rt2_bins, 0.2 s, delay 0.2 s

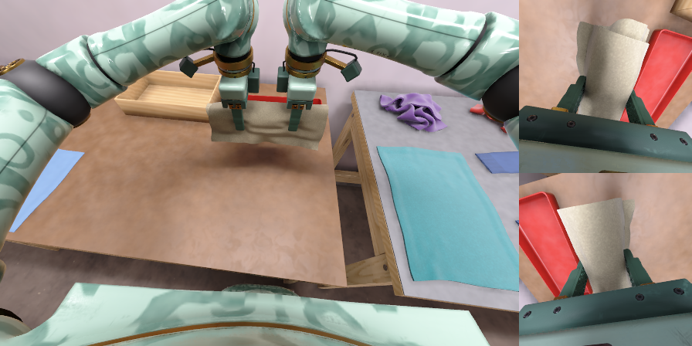R 530 -57 176, 8 -1 -100, -100 3 -8, 53. L 531 68 173, 10 0 -99, 99 -2 10, 58. Base. Camera 169 2 481, 54 3 -84, 6 -100 0

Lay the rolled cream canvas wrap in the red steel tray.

0 128 128 128 128 128 128 138 128 128 128 128 128 128 127 128 128 128
